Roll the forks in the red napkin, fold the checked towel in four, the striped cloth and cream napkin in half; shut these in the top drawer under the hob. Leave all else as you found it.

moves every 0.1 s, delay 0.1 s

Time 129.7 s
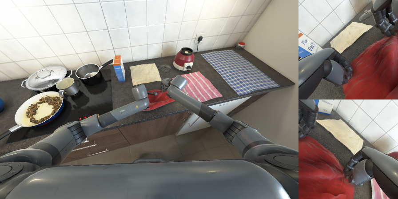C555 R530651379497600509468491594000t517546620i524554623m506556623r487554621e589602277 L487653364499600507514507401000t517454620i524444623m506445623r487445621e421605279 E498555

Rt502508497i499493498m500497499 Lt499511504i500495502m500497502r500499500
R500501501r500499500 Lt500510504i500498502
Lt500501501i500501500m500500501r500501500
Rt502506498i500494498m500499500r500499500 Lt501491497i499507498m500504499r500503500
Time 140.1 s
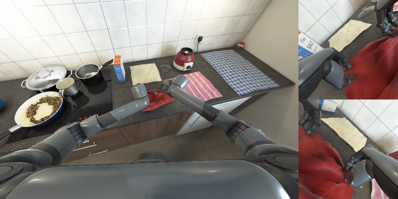C555 R531651375499600502464498593012t518538621i525564623m506568623r486567621e591601277 L487652362500600502514502401031t517474622i526428624m506426624r485426621e421606278 E498555

R501500499t499486503i501507501m500503501r500504500 L501500498
R500500499i500504501m500501501r500502500 Lt500500501i500502500m500502500r500503500
R500500499i500502501 L500501498t500496500m500501500r501506500e497498501
R501501499t499498500i500499500m500499500r500498500 Lt500498500i500503500m500502500r500503500
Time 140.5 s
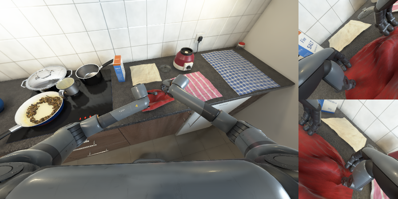C555 R531650374499600502464498593027t517526623i526570624m506570624r485570621e592601277 L487652361500600502514502401035t517478624i526427625m506427624r485427621e421606278 E498555

R501501499t500499500i500499500m500499500 L500501499t500497500m500501500r500504500
R500501499t500500501i500498500m500498500r500498500 L500501499t501491498i500505499m500503499r500503500
R500501499t500507499i500496499r500495500 L500501498t502481495i499510498m500505499r500504500
R501501499t501517496i499491498m500496499 Lt503472491i499516496m500509498
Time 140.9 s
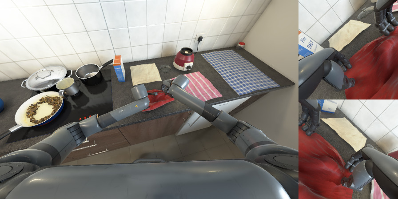C555 R531650374499600502464498593026t517526623i525568625m506568625r486568621e592601276 L487652361500600502514502401025t517472623i525431624m506429624r486432621e420605278 E498555

R501501499t503527490i499485495m500492497r500495500 L500500499t503472488i499516495m500510497r500502500
R500500499t502521492i499488496 L500500499t502485494i499510497m500508498r500504500
Rt501508498i500495499m500496499r500497500 Lt498522507i501491503m500496502r500499500
Rt500496503i500501501m500500501r500497500 Lm500494503
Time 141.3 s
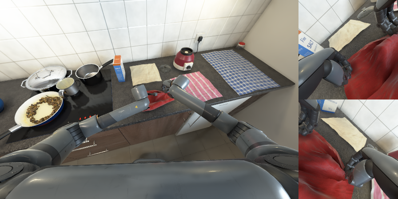C555 R532651373499600502464498593000t518548617i524557621m506561622r486563621e592601276 L487652360500600502514502401000t518451616i525442622m506440621r486436621e420606277 E498555

Rt500493504r500497500 Lr500497500
Rt500492503i500501501m500500501r500497500
Rt499493503m500500501r500497500 Lt500505501
Rt499494502i500502501
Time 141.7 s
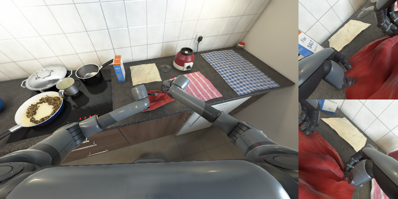C555 R532651373499600502464498593003t518541621i525559623m506561623r486559621e592601276 L487652360500600502514502401021t517472623i525433625m506433624r486433621e420606278 E498555

Lt500504501
Rt500497501i500501501r500499500
Rt500497501i500501501 L500500499t500504500i500499500m500499500r500499500
R500496500t500496501i500502501m500502501r500502500 L500497499t500504500
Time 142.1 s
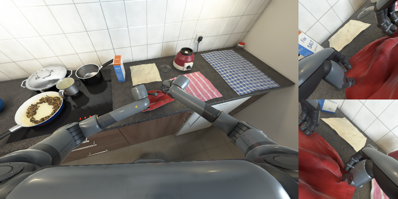C555 R532651373499600502464498593008t517536622i525560624m506561624r487557621e592601276 L487652360500600502514502401024t517474624i525433625m506433624r486433621e420606278 E498555

R500492500t500495501r500505500 L500492500t500504500i500498500m500498500r500498500
R500489500t500490501i501507501m500507501r499511500 L500488500t500501500
R500488500t500496500i500502500m500501500r500505500 L500488500i500498500m500498500r500498500
R500487500t500493500i501506500m500506500r499508500 L500488500t500499500
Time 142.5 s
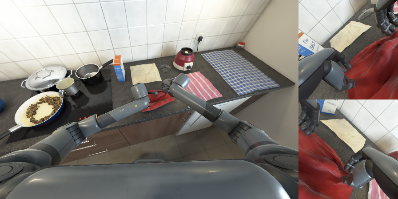C555 R532647373499600502464498593020t517529624i525565625m506566625r486564621e593600276 L487648360500600502514502401029t517477624i525431625m506431624r485431621e420605278 E498555

R501488500t500499500i500501500m500500499r500501500 L500488500t500501500i500498500m500498500r500498500
R502487500500499500500t500495500i500505500m500505500r500505500 L501488499501499500500t500501500
R505486500499497500500t500498500i500502500m500501500r500501500 L502488497i500498500m500498500r500498500
R510485500499496499500t500497500i500504500m500503500r500503500 L504487493501498500500t500501500
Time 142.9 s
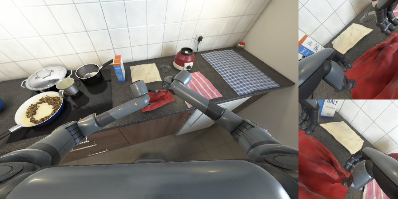C555 R532641373499600502463498593027t517525623i525568625m506569625r485569621e594599277 L487643359500600503515503401032t517478624i526429625m506429624r485429621e419605278 E498555

R514485500499496499500i500502500 L506486490t500501500i500498500m500498500r500498500
R518484500500496500500t500498500i500502500m500502500r500502500 L507487489500498500500t500502500
R520484499500496500500t500498500m500502500r500502500 L508487488501498500500m500498500
R523487499499496500500i500501500 L510489487501498501500t500502500i500499500r500499500
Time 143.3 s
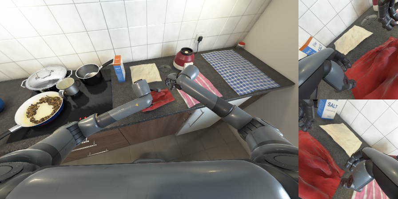C555 R539635373500600501458499591032t517523623i526571625m506571624r485571621e599594277 L490637355500600504518504402035t517479624i526427625m506427624r485427621e420605278 E498555

R524489499499495500500i500501500e516484496 L511491486500498501500t500502500i500498500m500498500r500498500e506501503
R524491499499496500500t500499500m500501500r500501500 L511493487500498500500
R524494499499496500500 L511495488501497500500t500502500
R524498498499495500500 L512497490501496500500i500499500m500499500r500499500
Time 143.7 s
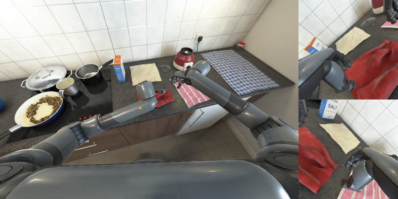C555 R549630373500600500452500588034t517522623i526572625m506572624r485573621e606588275 L494634350499600505521505402039t516481624i526425625m506425624r485425621e423606279 E498555

R525499497500493500500 L514499491500495500500t500502500i500498500m500498500r500498500
R527500496500492500500 L515501492500493501500
R529501495500492500500 L517501492501493501500
R530500495500493500500 L519500493501493500500t500502500i500499500m500499500r500499500
